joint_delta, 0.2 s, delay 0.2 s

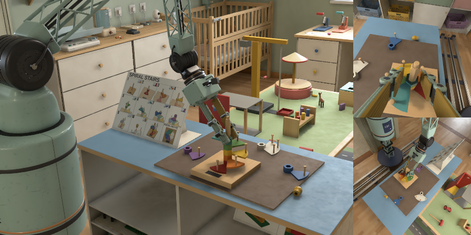R joints 4 56 117 96 -38 -12, 692 -250 160, -1 -61 -79, -100 1 0, 48. Torso joints 245. Camera -590 -1068 839, 71 60 -37, 63 -78 -4

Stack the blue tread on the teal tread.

R550453558284524520503
